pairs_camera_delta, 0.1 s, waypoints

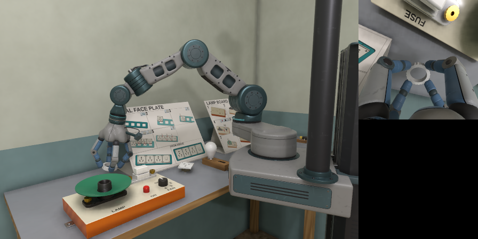R -255 163 917, -20 96 19, -91 -11 -41, 50, tips 0 -34 157, 34 0 157, 0 34 157, -34 0 157. Base. Camera 374, -2 -99 -15

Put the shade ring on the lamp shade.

position x=+6 y=-25 z=-38 rotation rx=+10.1 ry=-27.5 rz=+9.3 grip=-15 thumb thumb_x=+0 thumb_y=+7 thumb_z=-3 index index_x=-12 index_y=+0 index_z=-5 middle middle_x=+0 middle_y=-13 middle_z=-5 ring ring_x=+12 ring_y=+0 ring_z=-5 | base forward=+0 left=+0 turn_left=+0.0
